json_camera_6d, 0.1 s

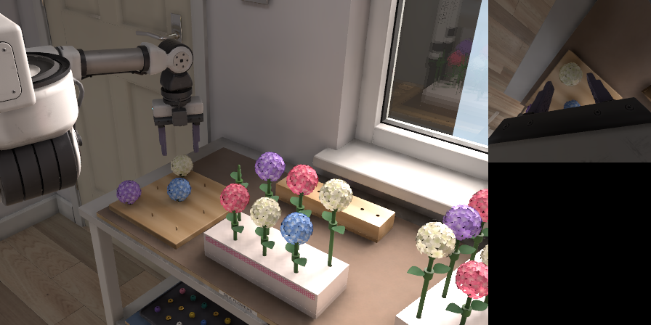R -152 -34 1213, -1 88 48, 97 -10 20, 64. Base. Camera 1408, 0 -88 -48
{"arm": {"position": [-0.152, -0.034, 1.213], "rotation": [-0.223, -0.469, 0.854, 0.975, -0.102, 0.199], "gripper": 0.064}, "base": [0.000, 0.000, 0.000]}

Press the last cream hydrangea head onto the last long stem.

{"arm": {"position": [-0.152, -0.035, 1.213], "rotation": [-0.225, -0.473, 0.852, 0.974, -0.103, 0.200], "gripper": 0.064}, "base": [0.000, 0.000, 0.000]}
